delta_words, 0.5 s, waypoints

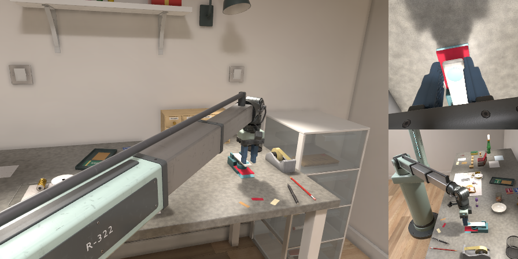R 227 435 1002, 0 100 0, -96 0 -27, 31. Camera 510, 1 30 95, 100 -3 0

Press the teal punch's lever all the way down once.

R down 3 tipaway 0 close 18
